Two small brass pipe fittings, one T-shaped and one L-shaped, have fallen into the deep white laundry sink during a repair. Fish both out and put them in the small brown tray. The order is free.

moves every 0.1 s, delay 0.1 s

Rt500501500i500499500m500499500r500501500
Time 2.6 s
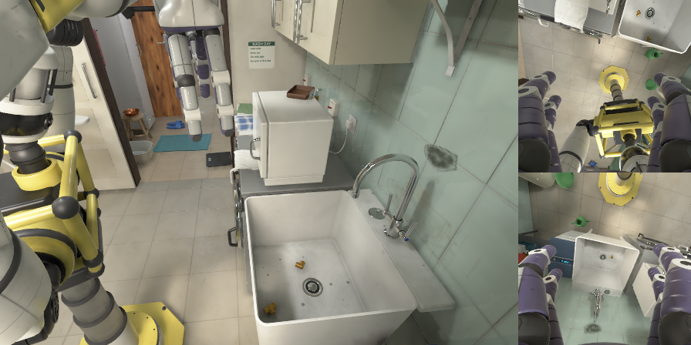C534 R469553385500600500466500594202t529383735i529616735m471616735r471384735e427526291 L439548479500600500534500406202t529617735i529383735m471383734r471617735e337522487

R503505503t500512500i500488500m500488500r500512500e507503500
R508514506500501500500e518509499
R515526510500502501500t500510500i500489500m500489500r500511500e533517499
R519534513500503502500t500506499i500490499m500490499r500510499e544525499
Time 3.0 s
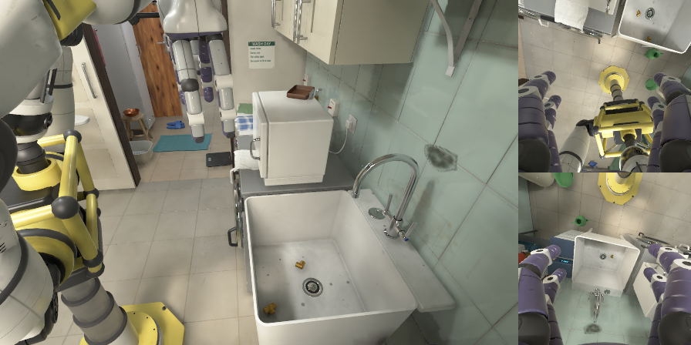C534 R471556386501600500467500595185t529395735i529605735m471605735r471395735e430527290 L439548479500600500534500406202t529617735i529383735m471383734r471617735e336522487

R521542515501505503500t500505500i500489500m500489500r500511500e544527499
R521547516501505503500t500506500i500489500m500489500r500511500e532522498
R519550516501505503500t500507500i500488500m500488500r500512500e523517498
R519552517502506503500t500508500i500489500m500489500r500511500e528521498
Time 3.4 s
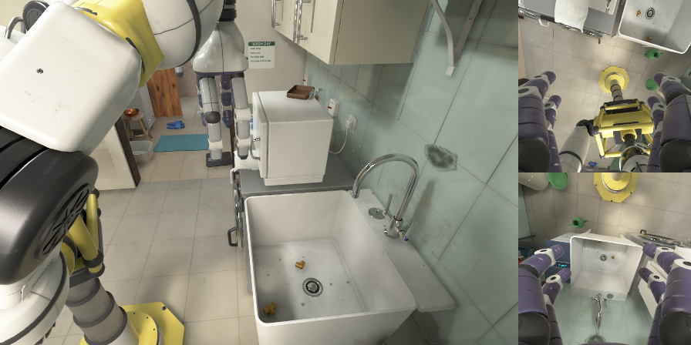C534 R480574393498600500474500597165t529402735i529592735m471592735r471408735e446537290 L439548479500600500534500406202t529617735i529383735m471383734r471617735e337522487

R519553516502506503500t500508500i500489500m500489500r500511500e532525498
R519555516502506503500t500509500i500488500m500488500r500512500e529524498
R517553515502506503500t500509500i500488500m500488500r500512500e522519500
R516554516501506502500t500509500i500488500m500488500r500512500e519517502
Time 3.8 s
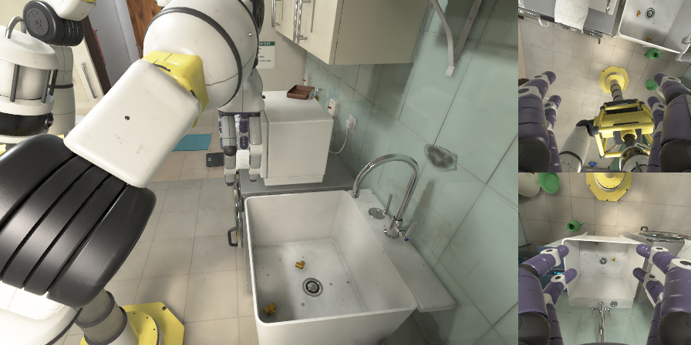C534 R488599400493600501484498599136t529415735i529576735m471576735r471424735e459547291 L439548479500600500534500406202t529617735i529383735m471383734r471617735e337522487

R518554516501506502500t500509500i500488500m500488500r500512500e518516503
R519555516501506502500t500510500i500488500m500488500r500512500e518516504
R518554516502506502500t500510500i500488500m500488500r500512500e518517505
R517553516502506502500t500510500i500488500m500488500r500512500e517518506
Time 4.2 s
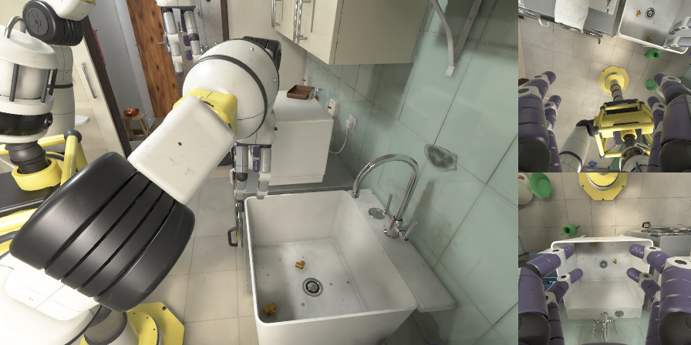C534 R495622407489599501492498600109t529427735i529562735m471562735r471439735e467553295 L439548480500600500534500406202t529617735i529383735m471383734r471617735e336522487

R518553516502506502500t500511500i500488500m500488500r500512500e524527505
R519554515502506502500t500512500i500488500m500488500r500512500e527532505
R520555515501506502500t500512500i500488500m500488500r500512500e525530507
R519554515501506502500t500512500i500495500m500495500r500505500e519524510
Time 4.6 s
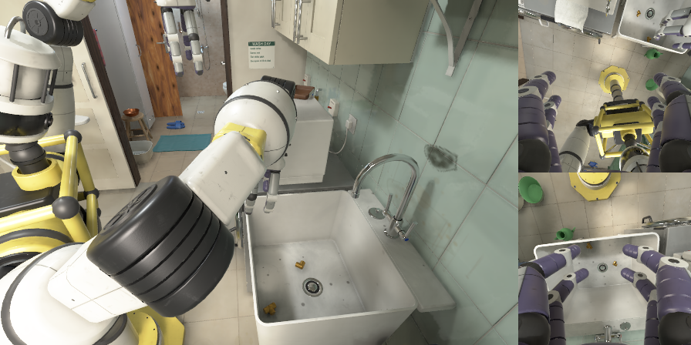C534 R502641413486599502500498600084t529439735i529549735m471549735r471451735e475562298 L439548479500600500534500406202t529617735i529383735m471383734r471617735e336522487

R518554516501506501500t500512500i500495500m500495500r500505500e516521511
R518553515502506501500t500512500i500497500m500497500e515521511
R519555515501506502500t500503500i500493499m500493499r500507499e516523513
R519555515501506502500t500511497i500480495m500480495r500520495e515523515
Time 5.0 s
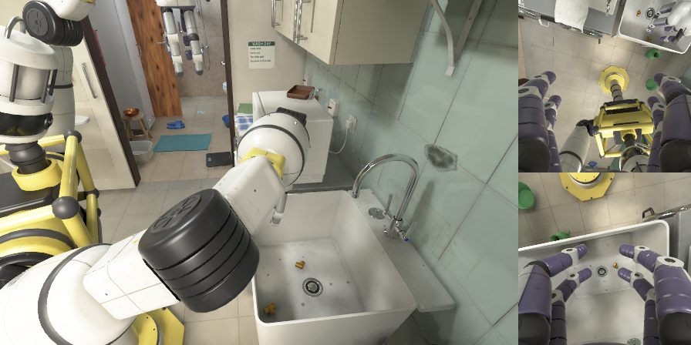C534 R510666420482598504510498600062t529455735i529542735m471542735r471458735e484574307 L439548479500600500534500406202t529617735i529383735m471383734r471617735e336522487

R517554516501506501500t500505499i500494499m500494499r500506499e519533513
R516554516501506500500t500513498i500489497m500489497r500511497e520538511
R516555516501506501500t500498502i500512503m500512503r500488503e517535514
R516556517500506501500e513530519
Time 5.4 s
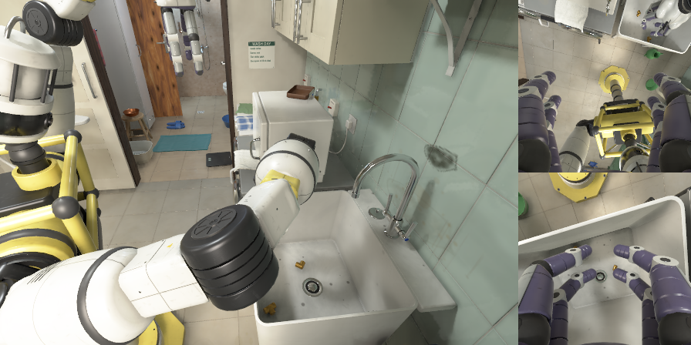C534 R515686426479598504517499599041t529464733i529530732m471530732r471470732e490585312 L439548479500600500534500406202t529617735i529383735m471383734r471617735e336522487

R516555516500506501500e511528521
R517555516500506500500t500498500e510529520
R519554515501506501500i500501500m500501500r500499500e509530519
R520553514502507501500e509532518
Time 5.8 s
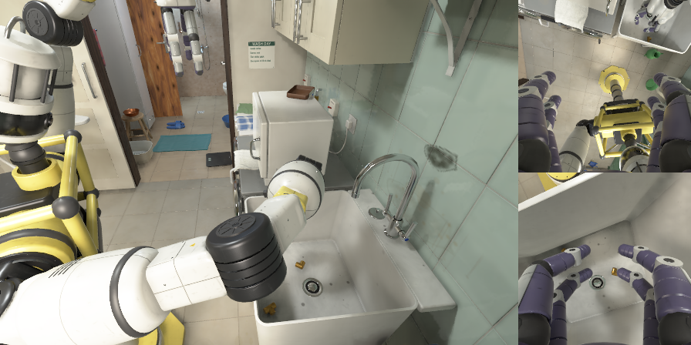C534 R522709432476597504525502597058t529459735i529542735m471542735r471458735e496598322 L439548479500600500534500406202t529617735i529383735m471383734r471617735e336522487

R526553512502507502500e508536517
R530553510503508503500e508540517
R535549507504508505500e507545515
R537546504505509506500e506549514
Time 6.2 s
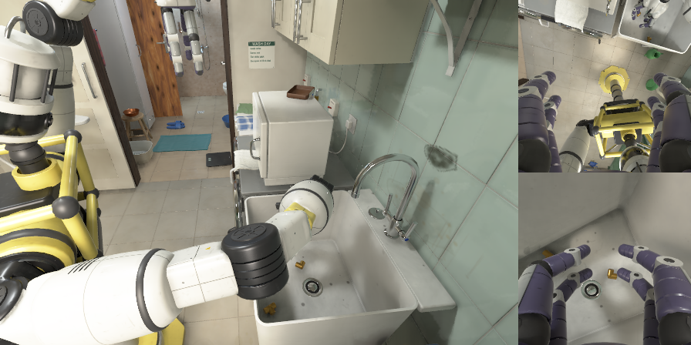C534 R534732438469594509535502594058t529458734i529542735m471542735r471458735e500619334 L439548480500600500534500406202t529617735i529383735m471383734r471617735e336522487

R535541502505509506500e504551508
R529536500505508505500e503550506
R519527500504506504500
R511520499503505502500
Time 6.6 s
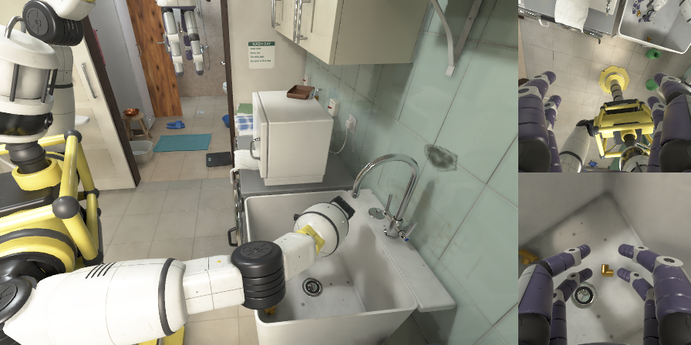C534 R544745438461590518544502590058t529458734i529542735m471542735r471458735e501636339 L439548479500600500534500406202t529617735i529383735m471383734r471617735e336522487

R506512500502503500500
R503505500
hold
hold
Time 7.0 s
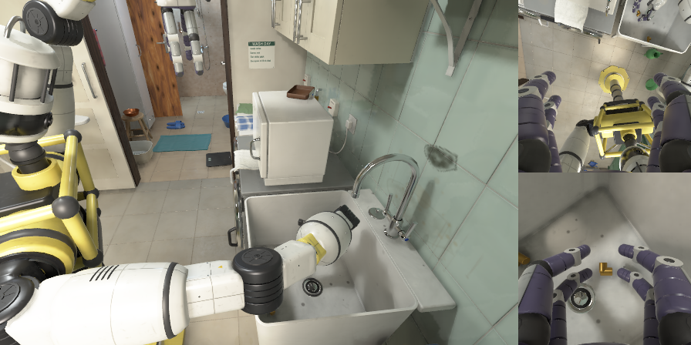C534 R546750438459589521547500588058t529458734i529542735m471542735r471458735e500643340 L439548479500600500534500406202t529617735i529383735m471383734r471617735e336522487

hold
hold
Ri500499500m500499500r500501500
R500502501t500505499i500492498m500492498r500508498
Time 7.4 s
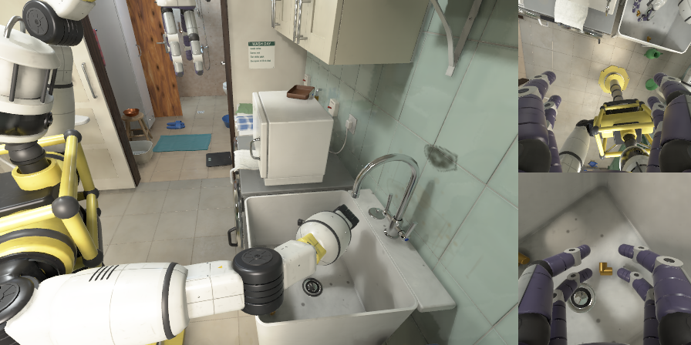C534 R546750438460589521547500588058t529458734i529542735m471542735r471458735e501643339 L439548479500600500534500406202t529617735i529383735m471383734r471617735e336522487

R500505501t500501500i500499500m500499500r500501500
R500506501t500507498i500490497m500490497r500510497
R500506501t500500501i500500501m500500501r500500501
R499506501i500501501m500501501r500499501
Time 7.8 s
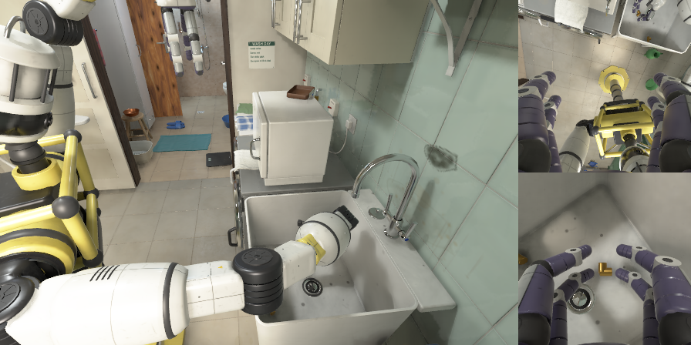C534 R546752439460589521547500588045t529464733i529534733m471534733r471466733e500644340 L439548480500600500534500406202t529617735i529383735m471383734r471617735e336522487

R499506501
R500506501
R500506501
R499506500i500501500m500501500r500499500
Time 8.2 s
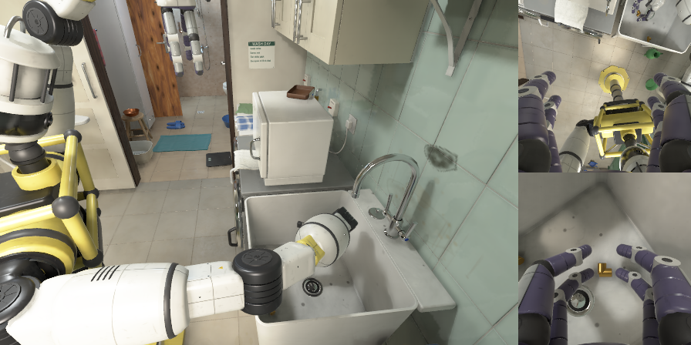C534 R546754439460589521547500588051t529461735i529538735m471538735r471462735e500646341 L439548480500600500534500406202t529617735i529383735m471383734r471617735e336522487

R500506500
R500506500
R500506501
R500506500
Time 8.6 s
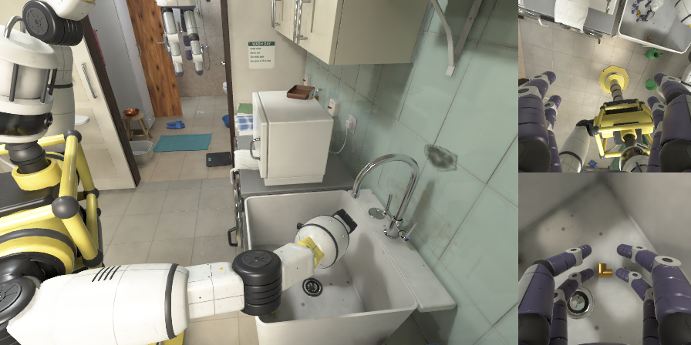C534 R546756439460589521547500588052t529461735i529539735m471539735r471461735e500647341 L439548480500600500534500406202t529617735i529383735m471383734r471617735e336522487

R500506500
R500506500
R500506500e500501503
R500506500e500500503
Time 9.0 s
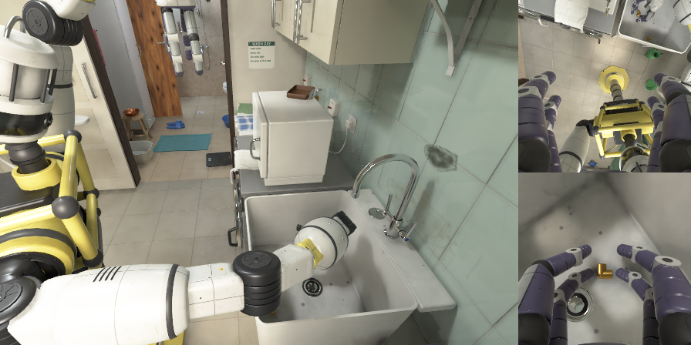C534 R546759439460589521547500588052t529461735i529539735m471538734r471461735e500649342 L439548479500600500534500406202t529617735i529383735m471383734r471617735e336522487

R500500500e500501498
hold
R500500499
hold
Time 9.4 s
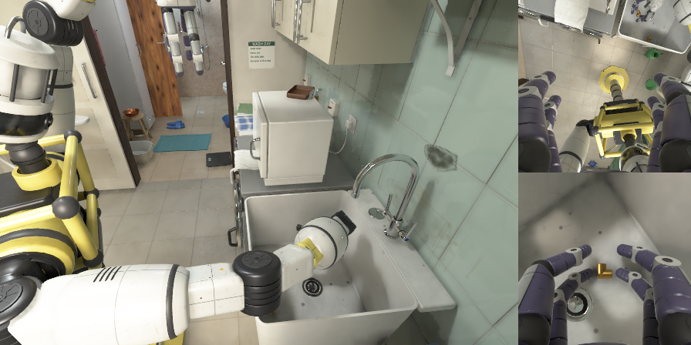C534 R546759439460589521547500588052t529461735i529539735m471538735r471461735e500649341 L439548479500600500534500406202t529617735i529383735m471383734r471617735e337522487

hold
hold
Rt500512500i500489500m500489500r500511500
R499500500t500513500i500488500m500488500r500512500
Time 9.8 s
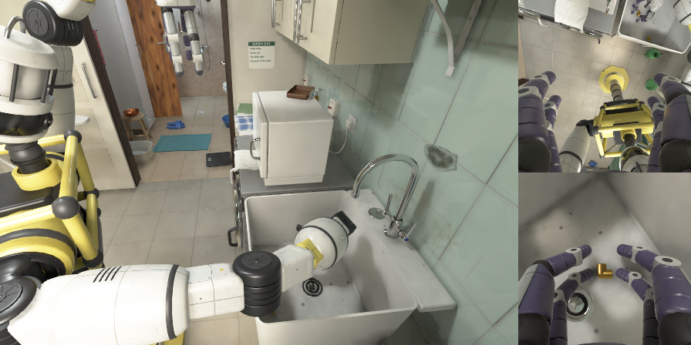C534 R546759439460589521547500588052t529461735i529538735m471538735r471461735e500649341 L439548479500600500534500406202t529617735i529383735m471383734r471617735e336522487

Rt500513500i500488500m500488500r500512500
Ri500488500m500488500r500512500
Rt500506500i500495500m500500499r500500499
Rt500505500i500494500m500501499
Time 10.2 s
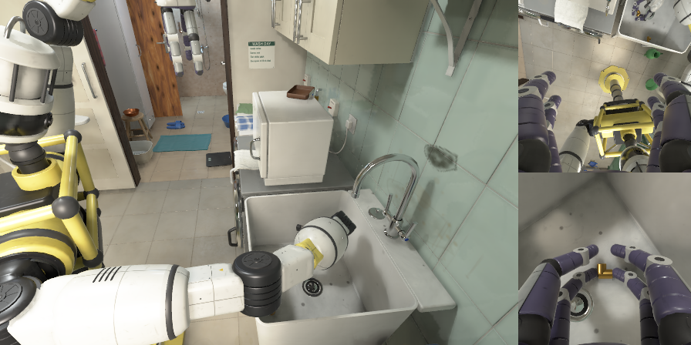C534 R546758439460589521547500588020t529477735i529522735m471529736r471471736e500648341 L439548479500600500534500406202t529617735i529383735m471383734r471617735e336522487

Rt500502499i500498499m500493497r500507497
Rt500504498i500493497m500487497r500513497
Rt500507496i500489495m500481495r500519495
Rt500508496i500487494m500479493r500521493
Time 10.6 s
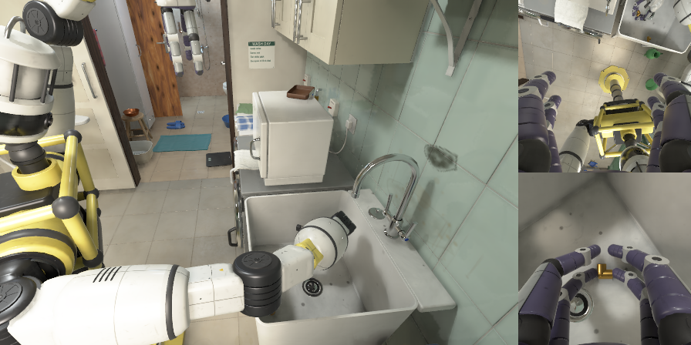C534 R545759439460589521547500588011t529481734i529518733m471529735r471471735e500649341 L439548480500600500534500406202t529617735i529383735m471383734r471617735e336522487

R500500500i500491496
R500498500m500480493r500520493
R500493500500501499500t500500501i500501501m500483495r500517495
R499487501500503498500t500494503i500509504m500492498r500508498
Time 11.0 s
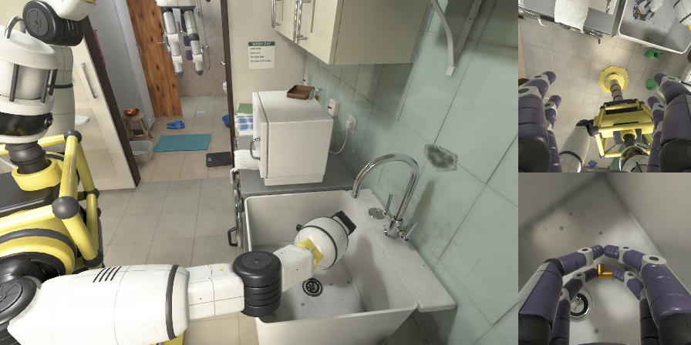C534 R545758439460589521547500588000t529487731i529510729m471528735r471471735e500649341 L439548480500600500534500406202t529617735i529383735m471383734r471617735e336522487

R495477502500505497500t500493503i500509504m500493498
R491468505501507496500t500498500i500502501m500487496r500514496e505467470
R485457509501508494500t500506497i500492496m500481493r500520493e504457467
R481452511501509494500t500508497i500490496m500480493r500521493e501454470 Le500499499
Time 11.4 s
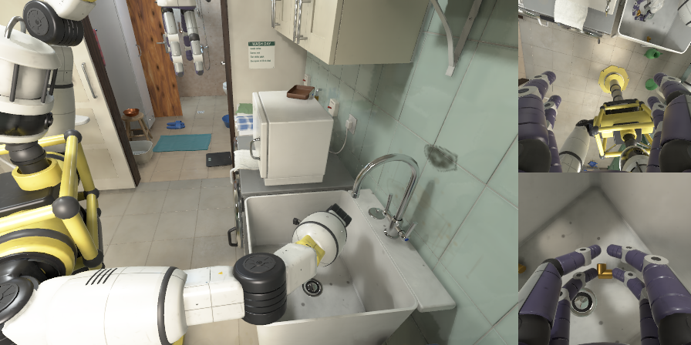C534 R542746441469592524555497583005t529483732i529514732m471528735r471471735e502635329 L439548479500600500534500406202t529617735i529383735m471383734r471617735e336522488

R479447514501510495500t500505498i500493497m500480493e498454473
R480450513501510496500e496460478
R483447514502509498500t500496502i500505502m500488497r500513496e495464483
R485445512503509499500t500493503i500509504m500493499r500508498e494465486
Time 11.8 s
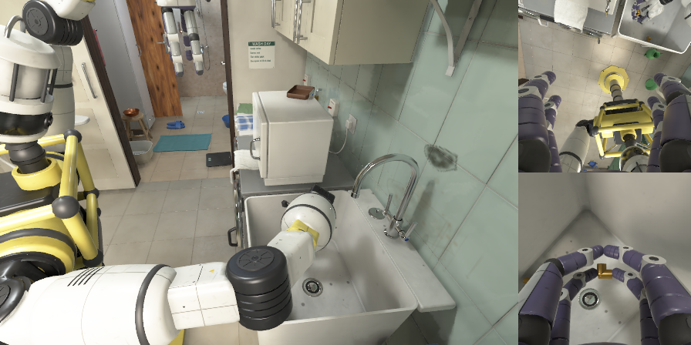C534 R535728447480594529565491575000t529487731i529510730m471528735r471471735e501621321 L439548480500600500534500406202t529617735i529383735m471383734r471617735e336522487

R489444511503508500500i500509503m500493498e493468488
R491446509502507501500t500500499i500501500m500486496r500513496e493472491
R495444509503507502500t500507497i500491496m500480493r500520493e493473493
R496444508503507502500t500508497i500489496m500479493r500521493
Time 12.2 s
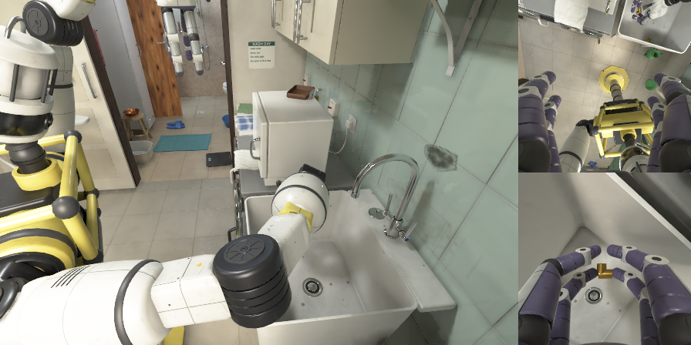C534 R531705451485593534574487566009t529482733i529517732m471528736r471471736e498606316 L439548480500600500534500406202t529617735i529383735m471383734r471617735e336522487

R498445507502507502500
R498444507502507502500i500497499m500480493e492478496
R498444508503506502500t500496502i500505502m500488496r500513496e492477498
R498444508503506502500t500493503i500509504m500493498r500508498e491478498
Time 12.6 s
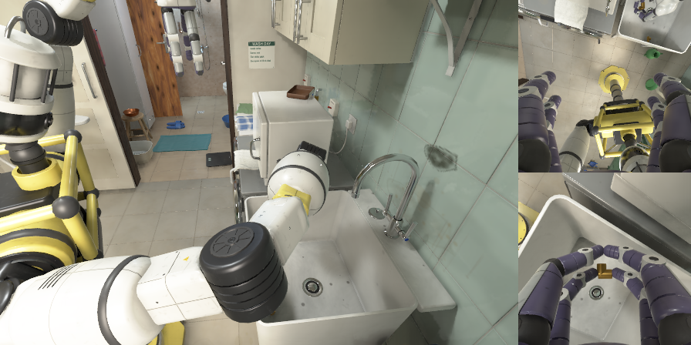C534 R530682454488591539581486557000t529487731i529510730m471528735r471471736e495596313 L439548480500600500534500406202t529617735i529383735m471383734r471617735e336522487

R498445508503507502500i500509503e491478499
R497445508503507502500t500500499i500500499m500487496r500514496e491479500
R496444509503507502500t500507497i500491496m500481493r500520493e490478501
R496445509503507502500i500489496m500480493r500521492e490478503
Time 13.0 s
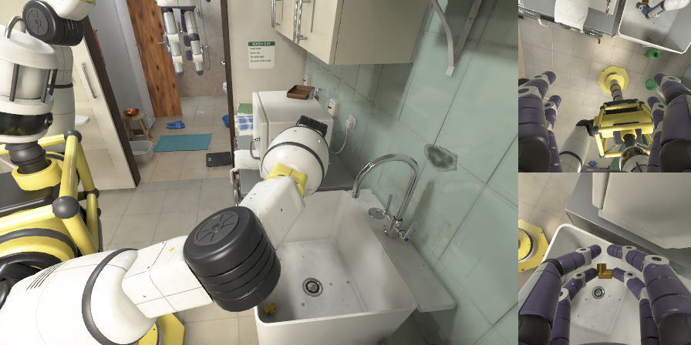C534 R529655458490589545587486547005t529484732i529514731m471528735r471471736e490584312 L439548479500600500534500406202t529617735i529383735m471383734r471617735e336522487

R497447510503507502500e489479504
R496446511503507502500i500497499e489479506
R495446513503507501500t500497501i500505502m500488496r500513496e489480508
R495446515503507501500t500493503i500510504m500493498r500507498e488479510
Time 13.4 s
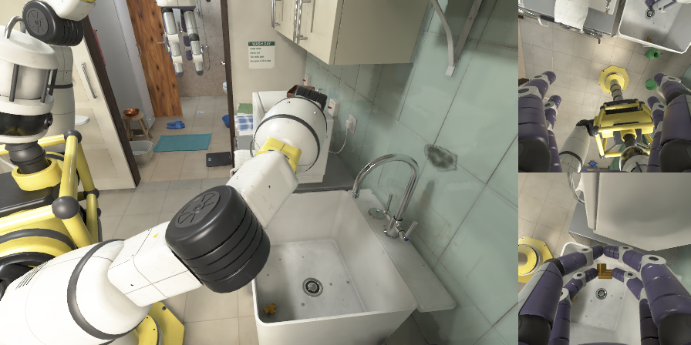C534 R527633463493587549592487537000t529486731i529510730m471528735r471471736e485575315 L439548480500600500534500406202t529617735i529383735m471383734r471617735e336522487

R495446516503507502500t500494502i500509503e487480514
R495449518503506502500t500499500i500501500m500487496r500513495e487481517
R496451522503507502500t500507497i500491496m500481493r500520493e487482520
R495451525503507502500t500508497i500489496m500480493r500521493e487483524
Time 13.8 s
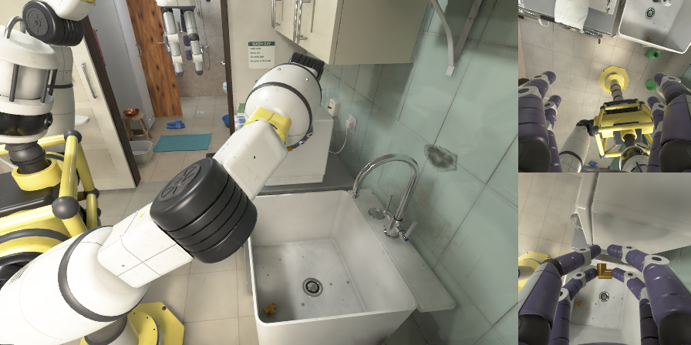C534 R526613470494585553595489528010t529482733i529517732m471528735r471471736e481569320 L439548479500600500534500406202t529617735i529383735m471383734r471617735e336522487

R494455529504507502500i500492497r500520493e487485528
R494458535504507502500t500502499e485487532
R494465541504508502500t500496502i500505502m500488497r500513496
R493470546504508502500t500493502i500509503m500493498r500507497e490500541
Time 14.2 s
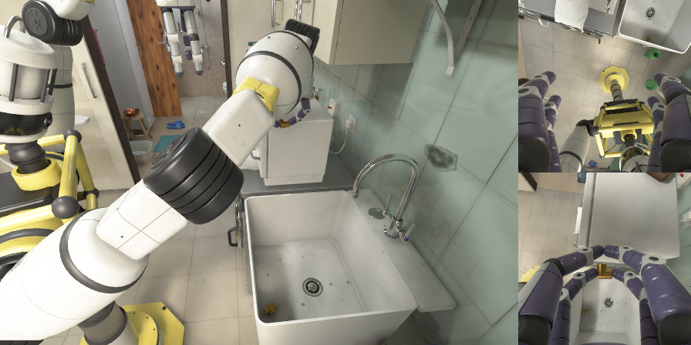C534 R523593485496582558598493516000t529486731i529510730m471528735r471471736e474562337 L439548479500600500534500406202t529617735i529383735m471383734r471617735e336522487

R492479550505507502500t500494502i500509503
R493487553505507502500t500500499i500501500m500487496r500513496
R493495554505508502500t500507498i500491497m500481494r500520494
R493500552505508501500t500507497i500489496m500480493r500521493e487504535
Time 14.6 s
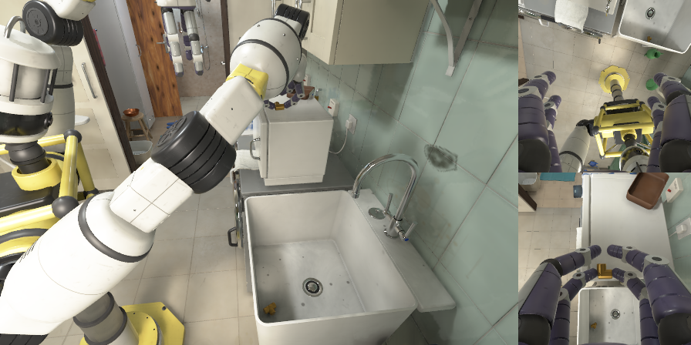C534 R520586503498579561600497508009t529482732i529517732m471528735r471471735e471564353 L439548479500600500534500406202t529617735i529383735m471383734r471617735e336522487

R494506545505507501500e491504526
R496509535505506501500t500502499e496504515
R499510523505505501500t500497502i500505502m500488496r500513496e502504502
R500510512504503500500t500493503i500510504m500493498r500507498e505502494
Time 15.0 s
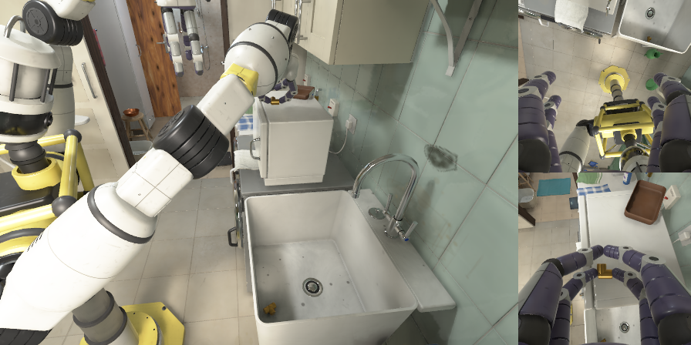C534 R518588520501576565600500499000t529487731i529510730m471528735r471472735e466567368 L439548480500600500534500406202t529617735i529383735m471383734r471617735e336522487

R500506505
Rt500499500i500501500m500487496r500513496
R501501500501500500500t500507497i500490496m500481493r500520493
Rt500508497i500489495m500480493r500521493
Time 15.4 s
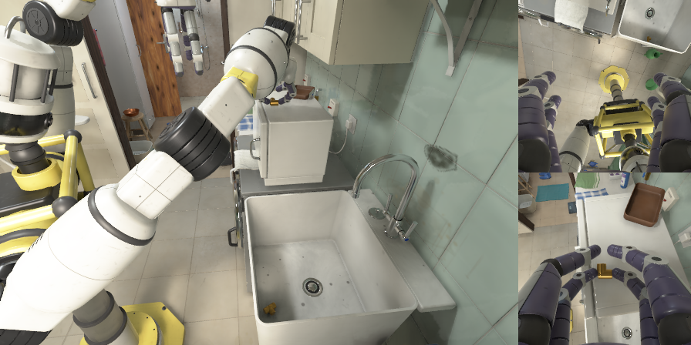C534 R518590523502574567600500497010t529482733i529517733m471528735r471471736e467567367 L439548480500600500534500406202t529617735i529383735m471383734r471617735e336522487

hold
Ri500497499
Rt500496502i500505502m500489497r500512496
Rt500493503i500509504m500493498r500507498
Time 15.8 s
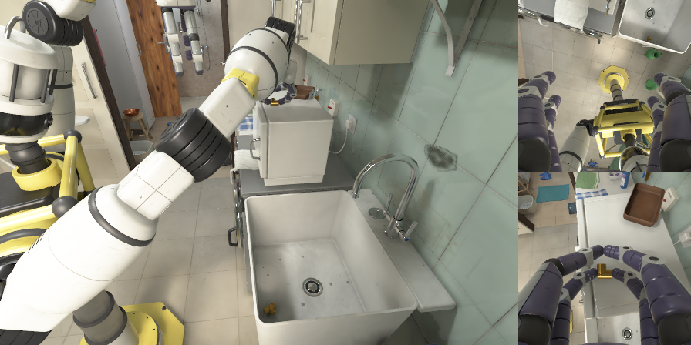C534 R518590523502574567600500497000t529487731i529510730m471528735r471471735e467567367 L439548480500600500534500406202t529617735i529383735m471383734r471617735e336522487

Ri500509503
Rt500501500i500499500m500486496r500514496
Rt500507497i500490496m500480493r500520493
Rr500521493
